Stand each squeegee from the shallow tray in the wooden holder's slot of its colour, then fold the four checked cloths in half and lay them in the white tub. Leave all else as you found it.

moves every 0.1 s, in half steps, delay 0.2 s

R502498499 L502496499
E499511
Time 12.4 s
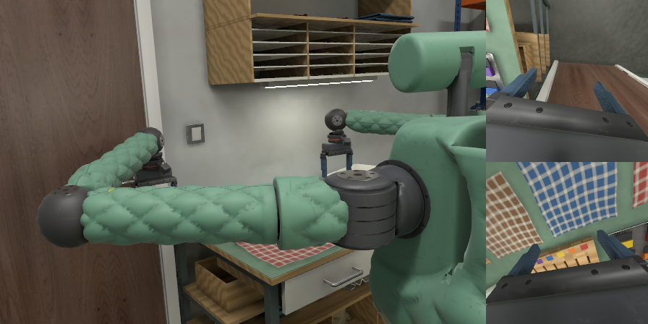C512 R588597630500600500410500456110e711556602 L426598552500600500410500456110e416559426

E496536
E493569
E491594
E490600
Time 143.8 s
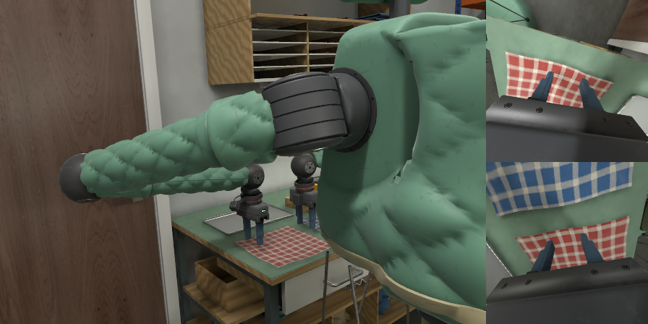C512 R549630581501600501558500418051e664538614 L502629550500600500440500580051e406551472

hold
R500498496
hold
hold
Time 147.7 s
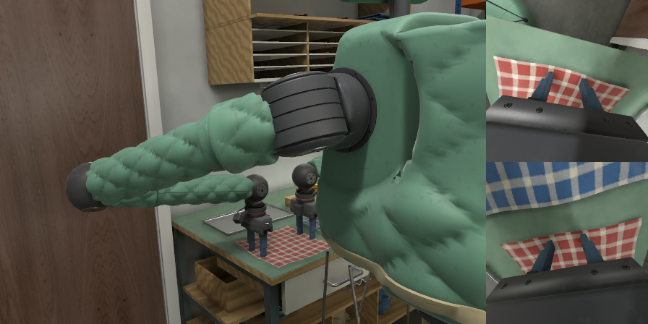C512 R549639580500600500558500418051e663543613 L504639549500600500443500582051e409557473

L501502498501500498497
R499502497500500500494 L501502498500500500493
hold
hold
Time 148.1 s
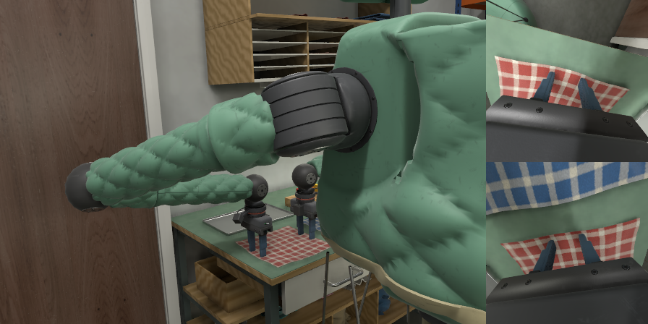C512 R549639579500600500558500418045e663543613 L504639549500600500443500582046e409557472

L500502496
R501502498500500500494 L500502496501500498494
hold
hold
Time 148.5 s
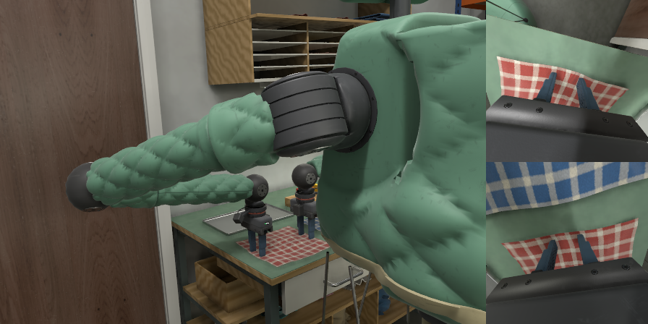C512 R549639579500600500558500418040e663543613 L504639549500600500442500582040e409557473

hold
R501500498500500500494 L502502496500500500494
R499502497
hold
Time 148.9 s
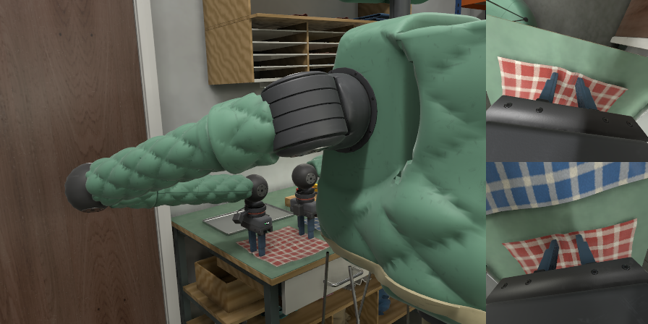C512 R549639579500600500558500418034e663543613 L504639549500600500442500582035e409557472

L499504497500500500497
R501502498500500500494 L499504497500500500494
L499502497
hold
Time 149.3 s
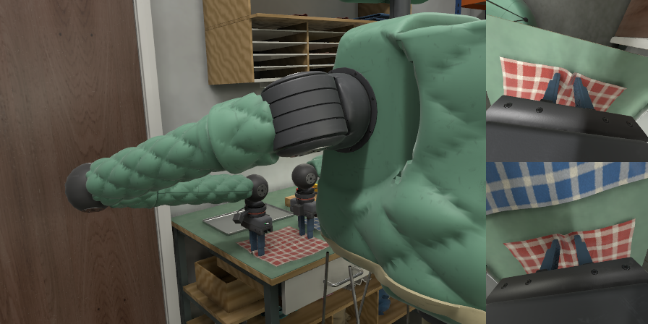C512 R549639580500600500558500418029e663543613 L505639549500600500443500582027e409557472

hold
R502502496500500500494 L502504496500500500494
hold
L502502496500500500497
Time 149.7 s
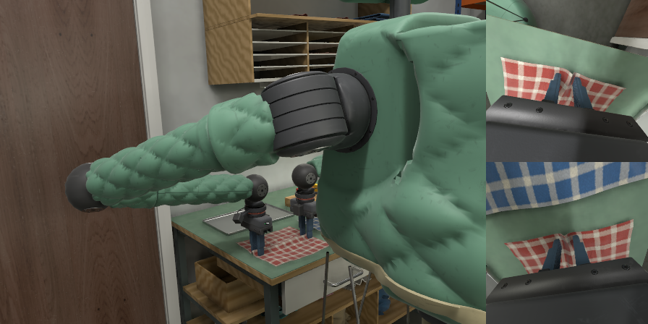C512 R549639580500600500558500418023e663543613 L504639549500600500442500582024e409557472

hold
R499502497500500500494 L499502497500500500496
hold
L499502497501500498497
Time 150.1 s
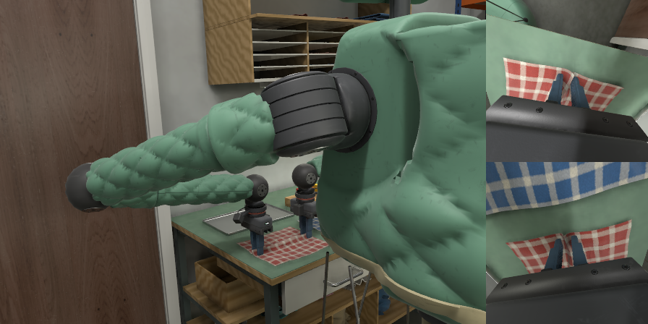C512 R549639580500600500558500418018e663543613 L505639549500600500442500582017e409557473

hold
R502502496500500500494 L500504496500500500495
R502502496500500500494 L500504496500500500495
R501502498500500500495
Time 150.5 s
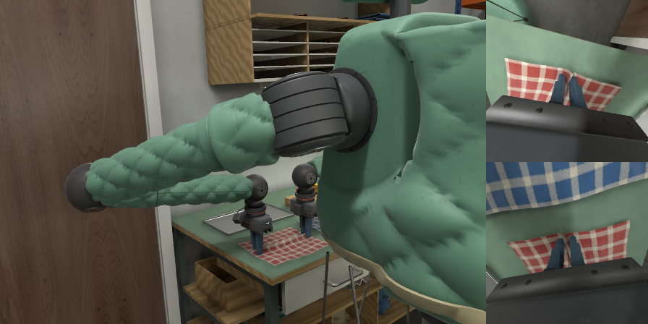C512 R549639580500600500558500418012e663543613 L505639549500600500442500582011e409557472

L502502496
hold
L500504496
L500504496500500500500
hold
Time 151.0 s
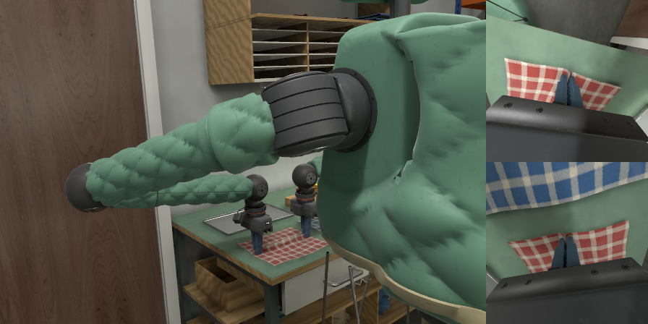C512 R549639579500600500558500418002e663543613 L504639549500600500442500582003e409557472

hold
R501504498 L502502496
hold
R501502498 L500504496
hold
hold
L500502496
hold
hold
L502504496
hold
hold
L500502496
hold
hold
L500504496
hold
hold
R501504498 L502502496
hold
R501502498
L500504496
hold
hold
L500502496
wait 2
L502504496
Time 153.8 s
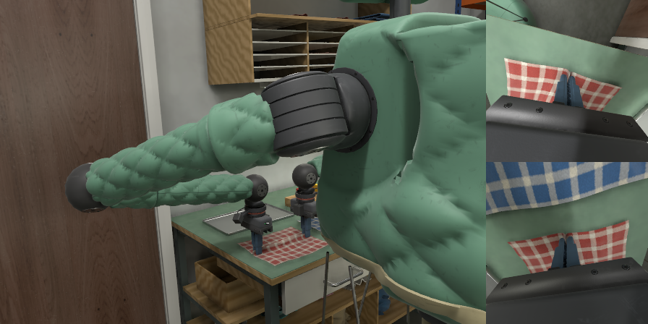C512 R549639579500600500558500418002e664544613 L504639549500600500442500582003e409557472

hold
hold
R501504498 L500502496
hold
R501502498
L502504496
hold
hold
L500502496
hold
hold
L502504496
hold
R501504498
L500502496
R501502498
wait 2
R501500498
R501498498 L502498496
R501492498 L502492496
R501484498 L500486496
R499476497 L500478496
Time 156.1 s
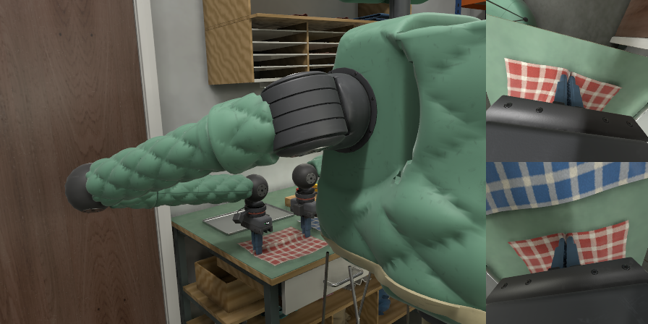C512 R549639579500600500558500418002e664544613 L505639549500600500442500582003e409557472

R500472496 L500470496
R500466496 L499466497
R499462497 L501462498
R499460497 L501460498
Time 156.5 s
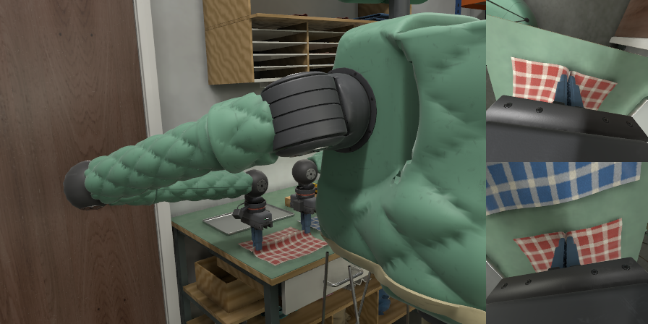C512 R549634579500600500558500418002e664542613 L504634549500600500442500582003e408555472

R501460498 L499460497
R501456498 L499458497
R499456497 L501458498
R499458497 L501458498
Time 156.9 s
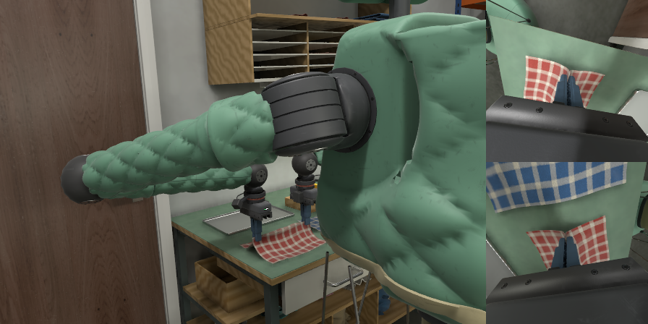C512 R549626580499600500558500418002e666539613 L504626549500600500442500582003e407552472

R499458497e496480505 L499458497
R501458498e496478505 L500458496e496476505
R501456498 L499456497
R501456498 L501456498
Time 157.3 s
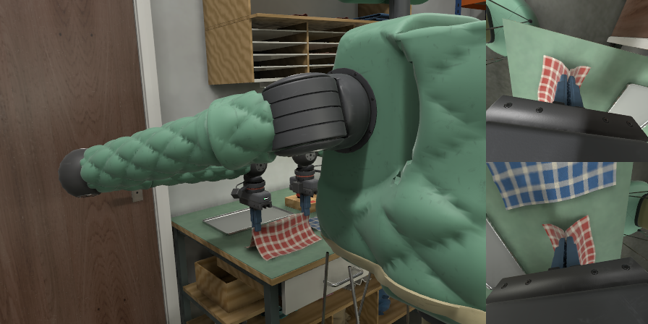C512 R549617580499600500558500418002e667535613 L505618549500600500442500582003e406548473

R500458496 L501458498
R500458496 L500458496
R499456497 L500458496
R499458497 L499458497
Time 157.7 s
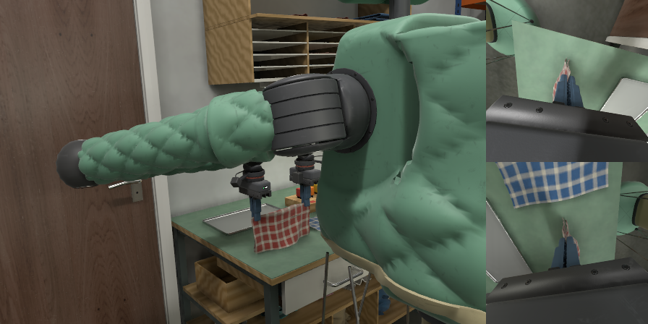C512 R549610579500600500558500418002e668531614 L505610549500600500442500582003e405543473

R499458497 L501458498
R499458497 L499460497
R501460498 L500462496
R502466496e495482502 L499464497
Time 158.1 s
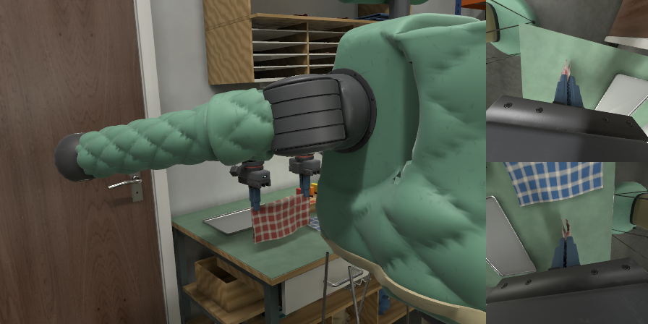C512 R549601579500600500558500418002e669527614 L505601549500600500442500582003e404538473

R499470497 L501468498
R499474497 L499474497
R502482496 L499482497e500486504
R501486498 L499486497e502490505
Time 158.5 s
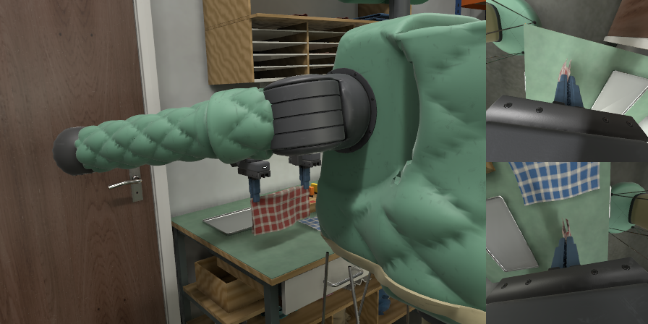C512 R549594580499600500558500418002e669523614 L505595549500600500442500582003e404535474

R499488497
L500496496
R499496497
hold
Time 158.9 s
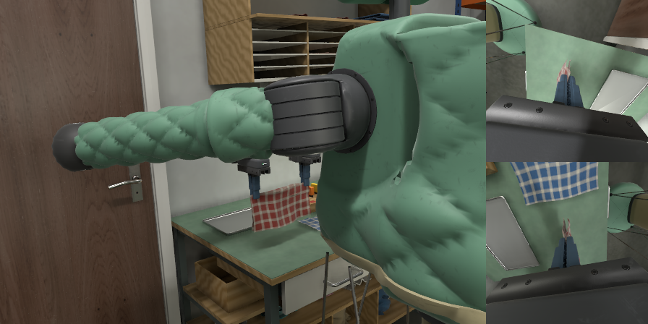C512 R549592580500600500558500418002e669522614 L505592549500600500442500582003e404532474

hold
hold
hold
hold
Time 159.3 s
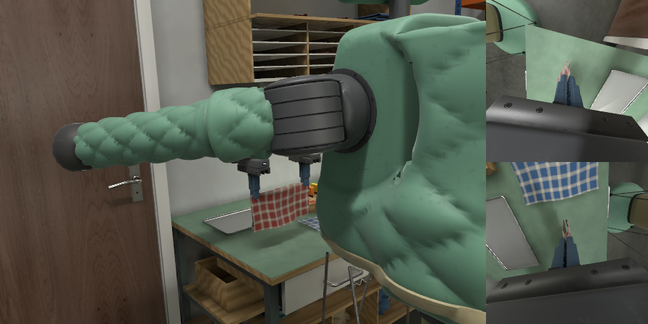C512 R549592580500600500558500418002e669522614 L505592549500600500442500582003e404532474

hold
hold
hold
hold
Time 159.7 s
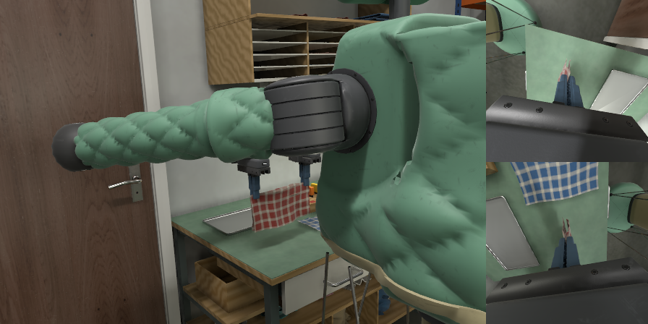C512 R549592580500600500558500418002e669522614 L505592549500600500442500582003e404532474

hold
hold
hold
B500498500
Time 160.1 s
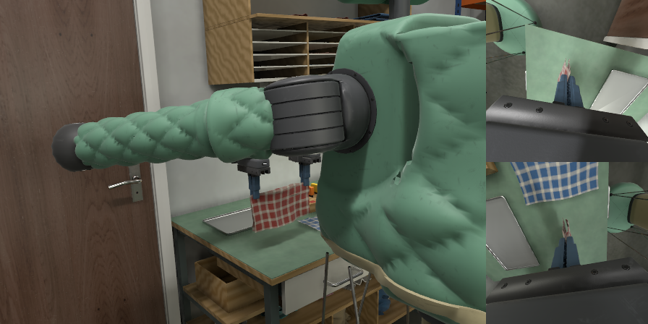C512 R549592580500600500558500418002e669522614 L505592549500600500442500582003e404532474

B500495500
L501496498 B500490500
B500485500
B500481500
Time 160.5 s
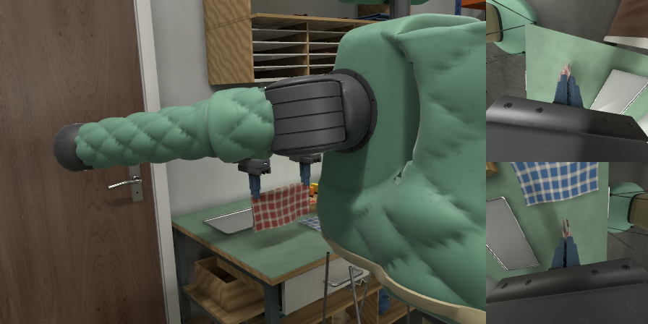C512 R550592580500600500558500418002e670522614 L505592549500600500442500582003e405532475

B500477500
L503498499 B500472500
B500468501
B501464501
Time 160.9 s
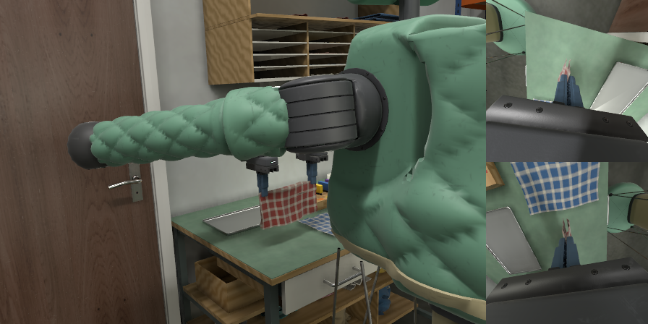C512 R556592584500600500558500418002e676522618 L511592554500600500442500582003e411532479

B501461500
B500457500
B500453500
B500450500
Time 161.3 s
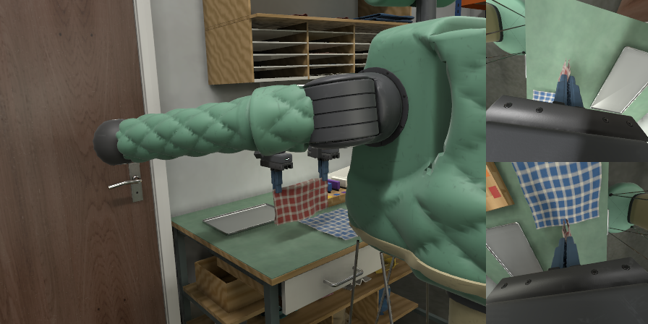C512 R567592593500600500558500418002e688522627 L523592562500600500442500582003e423532487

B500448500
B501445500
B501443500
B500440501
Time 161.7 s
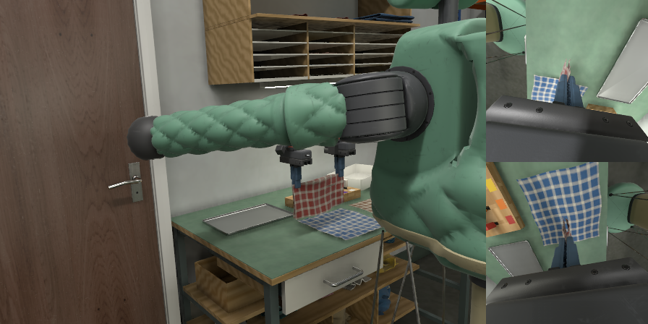C512 R587592606500600500558500418002e705522639 L543592575500600500442500582003e440532499

B500440501
B501439500
B501438500
B500437500
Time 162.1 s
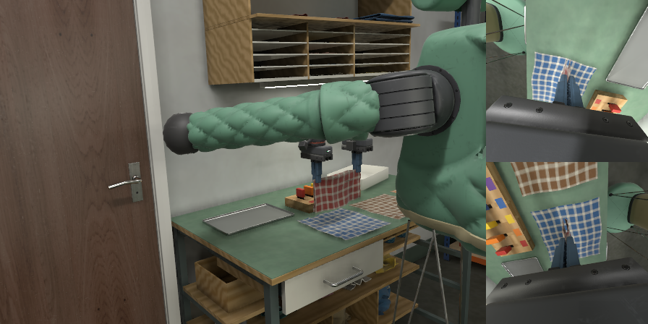C512 R605592618500600500558500419002e725522653 L561592588500600500442500582003e460532512

B500435501
B500436500
B501438500
B501439500
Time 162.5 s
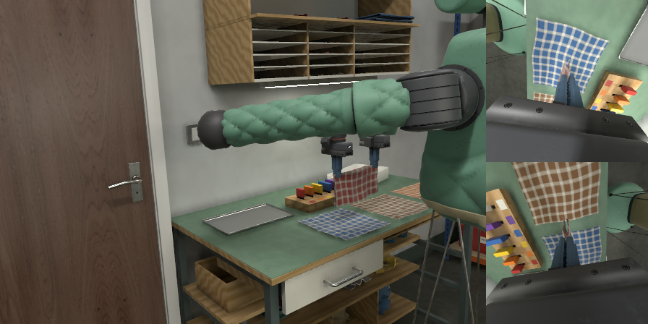C512 R629592635500600500558500419002e747522668 L585592604500600500442500581003e482532527

B501440501
B500442501
B500443500
B500446500
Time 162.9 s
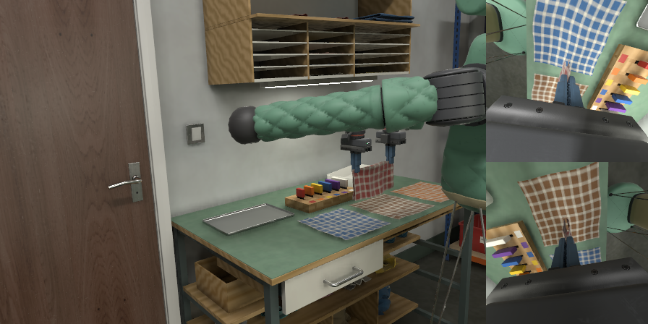C512 R650592650500600500558500419002e767522683 L606592619500600500442500581003e503532542

B500449500
B500451500
B501453500
B501457501
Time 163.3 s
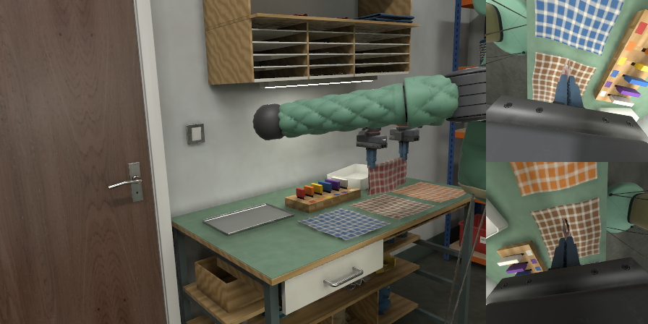C512 R668592663500600500558500419002e786522696 L624592632500600500442500581003e521532554

B500461501
B500464500
B500468500
B500473500
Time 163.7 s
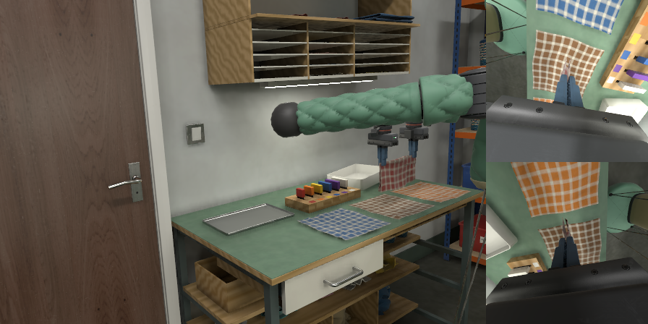C512 R681592672500600500558500419002e800522707 L637592641500600500442500581003e536532565

B500477500
B500481500
B500486500
B500491500
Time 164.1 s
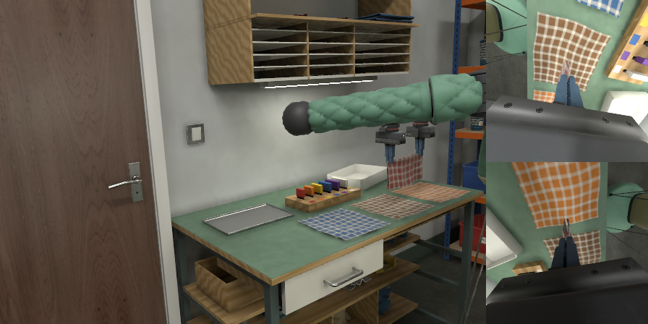C512 R690592678500600500558500419002e810522714 L647592647500600500442500581003e546532571

B501496500
hold
hold
hold
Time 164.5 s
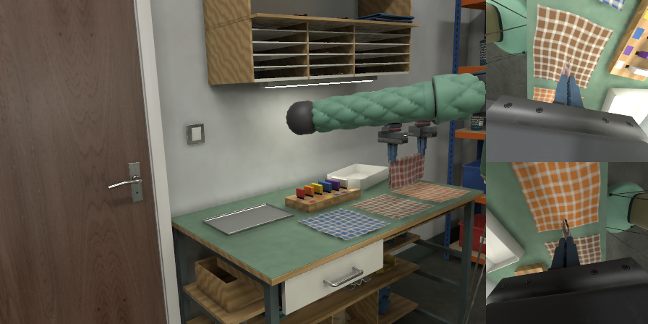C512 R694592681500600500558500419002e813522716 L650592650500600500442500581003e549532574

hold
hold
hold
hold
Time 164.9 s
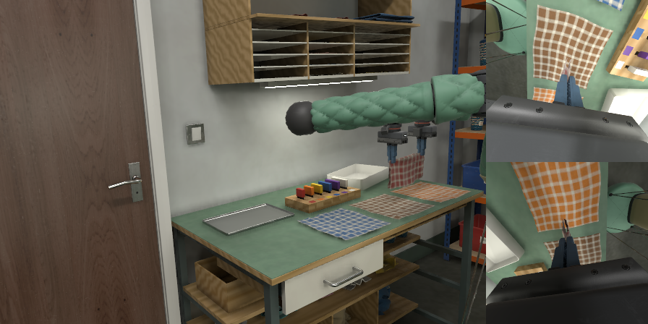C512 R694592681500600500558500419002e814522716 L650592650500600500442500581003e550532574

hold
hold
hold
hold
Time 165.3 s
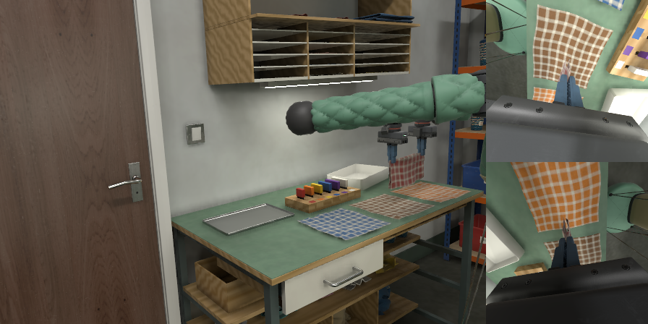C512 R694592681500600500558500419002e814522716 L650592650500600500442500581003e550532574

hold
hold
hold
hold
R500496500 L501498498
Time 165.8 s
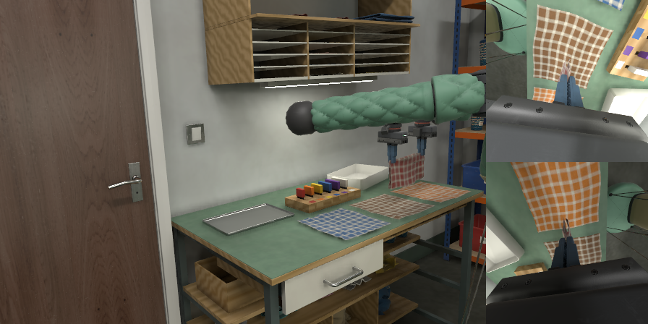C512 R694592681500600500558500419002e814522716 L650592650500600500442500581003e550532574

R503496503 L503498503
R507498509 L509498510500498500500
R512498518500498500500 L514496514
R515498526 L518496520500498500500
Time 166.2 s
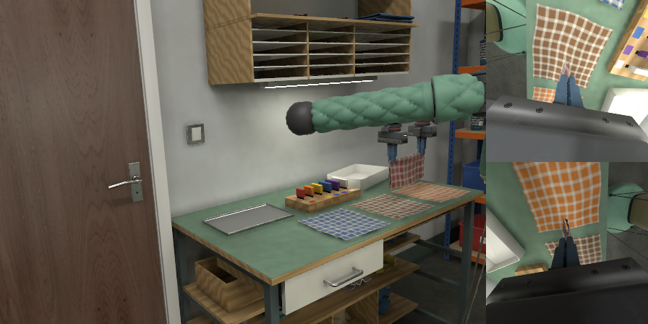C512 R694592682500600500558500419002e814522716 L650592651500600500442500581003e550533575

R517496531500496500500 L520498526
R520496536 L524498532500496500500
R521496543500496500500 L526498537
R522498550503496499500 L527496544502496501500
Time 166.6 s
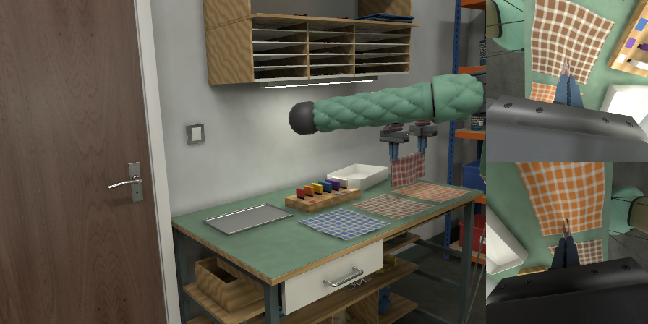C512 R697592688499600499560500420002e819522714 L654592656500600500441500580003e553533581

R524498556503494499500 L528498548502494501500
R523498559500494500500e524492490 L530498554500494500500
R521498563500494500500e516496492 L528498553501494498500
R516496565502494501500e511500494 L525496554503494499500
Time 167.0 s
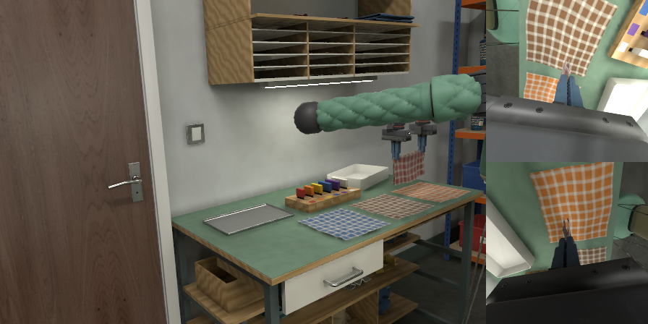C512 R702592698500600500562500422002e826522711 L659592665500600500438500578003e558534590

R513498562502494501500e503500497 L519498553502494501500
R508496564502494501500 L516498554500494500500
R505498561501494498500 L513500551500492500500
R500496558501494498500 L510496550502492501500e530500536
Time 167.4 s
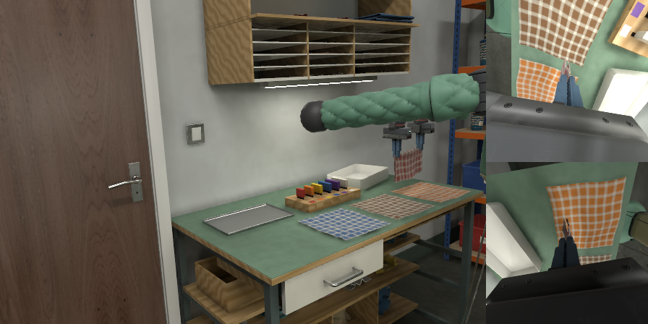C512 R706592713499600500566500425002e831520709 L665592678500600500434500575003e565534600

R498498558502492501500 L506498548502494501500e527496533
R495498554502492501500 L500498546500494500500
R491498553500494500500 L499498545500494500500
R484498554500494500500 L494498545502494501500
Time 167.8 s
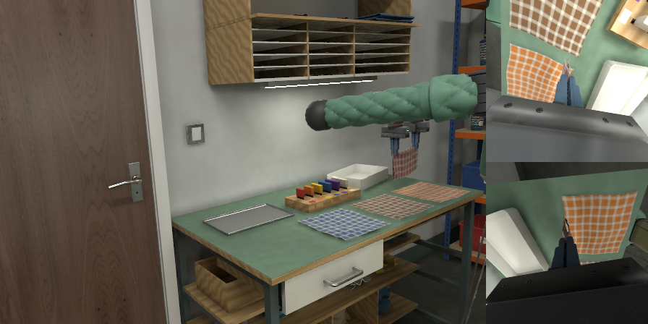C512 R706592727499600500570500428002e831520709 L667593689500600500431500572003e571534607

R480498552502494501500 L489500543503494499500
R477498549503494499500 L485500541501494498500
R476498546 L481500540500496500500
R471502544500498500500e448502520 L474500541
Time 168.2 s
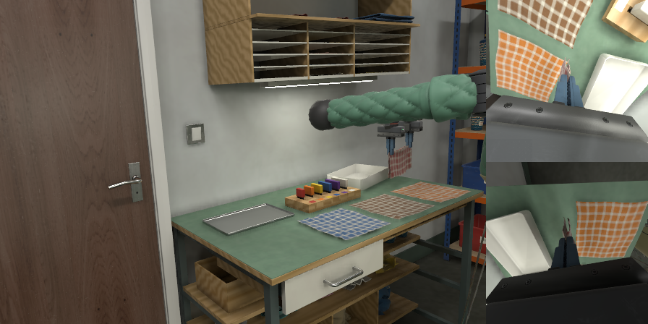C512 R703593738499600500573500432002e826521711 L665593699500600500427500569003e574534611

R466504540 L468504541
R458508539 L458508539
R454512537 L455514535
R450514538 L450514538
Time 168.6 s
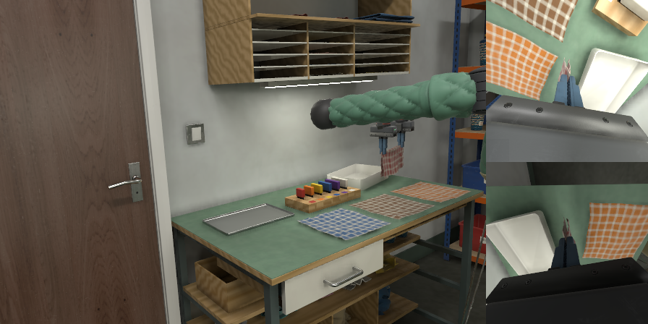C512 R696594748500600499574500433002e819520714 L660594709500600499426500568003e576533613

R450516536 L450516536
R454518533e430514518 L454518533
R457518530e435512516 L459518531e512510512
R462522530e436518512 L462524530e515510515
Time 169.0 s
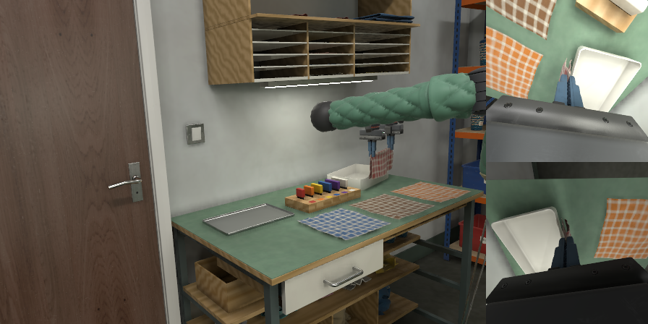C512 R686598756500600499574500433002e807523718 L649598717500600500427501568003e577535613

R464526528e434522512 L464524530
R467534527e438528509 L467536527
R470538526e440526508 L467538527
R470544524 L468546524
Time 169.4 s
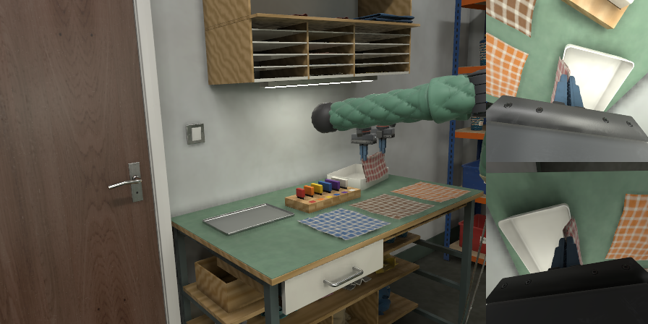C512 R678604763500600499574500433002e797525720 L642604724500600500427500568003e578537614

R470544524 L470546524
R468544524 L470544524
R470544526 L470544524
R468542526 L468542526
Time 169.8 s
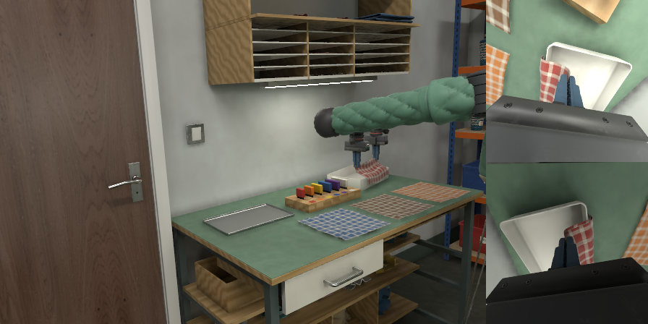C512 R672614769500600499574500432002e788529721 L635614730500600500426501568003e580541615

R467538527 L467540527
R467534527 L467536527
R467534527e424530496 L467534527e540520528
R468532526e422530494 L468530526
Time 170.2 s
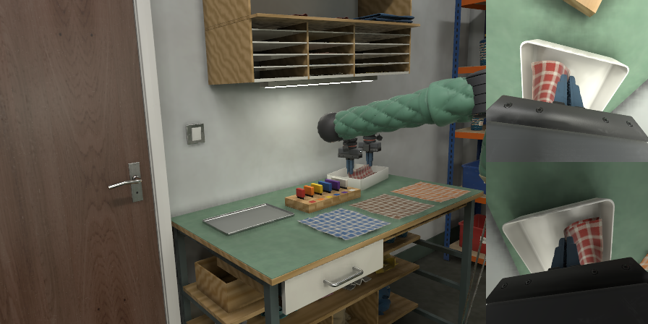C512 R665623775500600499574500433002e778535722 L628623736500600500427501568003e584546617

R470526524e425528493 L470526524
R474522522 L474524522
R476520520 L474520520
R478516517 L478516517
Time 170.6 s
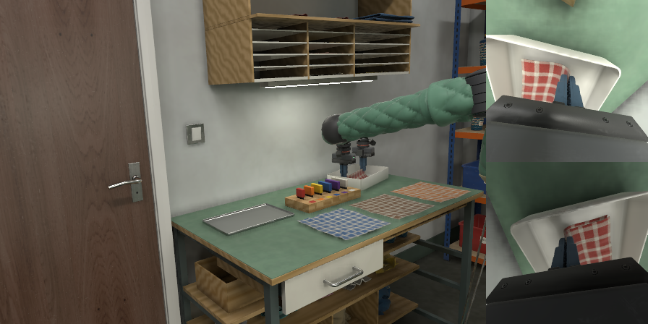C512 R658630781500600499574500432002e767539721 L622631742500600499427501568003e589549621

R482512512 L484514513
R487508510 L487510510
R490504509 L489506506
R491502505 L492502503
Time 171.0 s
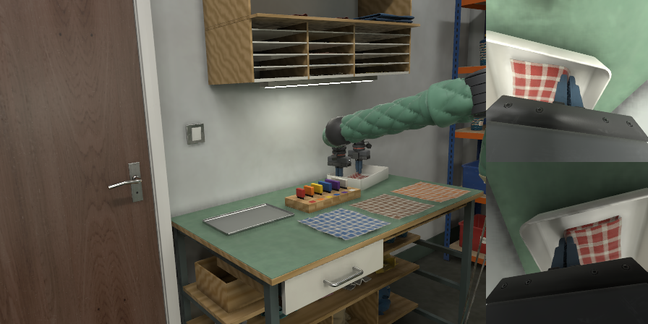C512 R654634785500600499574500433002e759542720 L618635746500600500427500568003e593551623

R495500502 L495500502
L498498499
hold
hold
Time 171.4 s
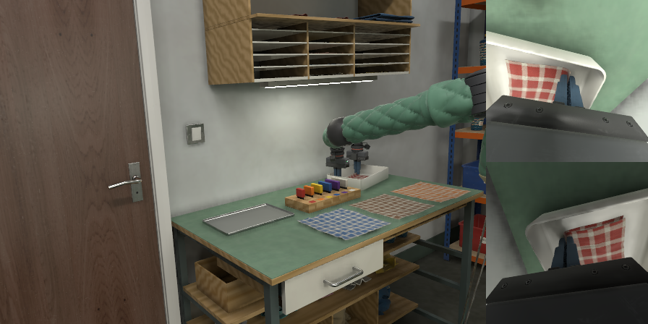C512 R653636787500600500574500432002e756543719 L616636747500600500427500568003e594552624

hold
hold
R499496497500500500525 L499496497500498500525
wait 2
L502496496
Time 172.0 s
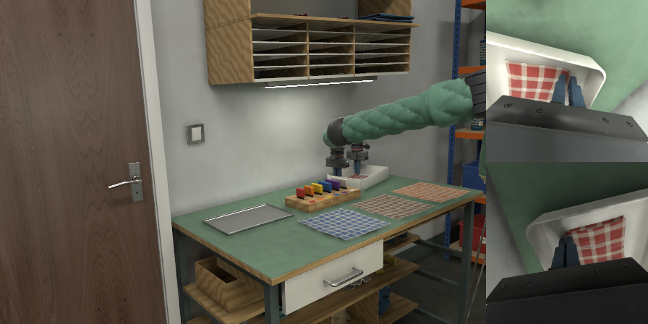C512 R652636787500600499574500432002e756543719 L616636747500600500426500567019e595552624

hold
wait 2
R500492496 L499492497
R502486496 L499486497
R501476498 L500476496
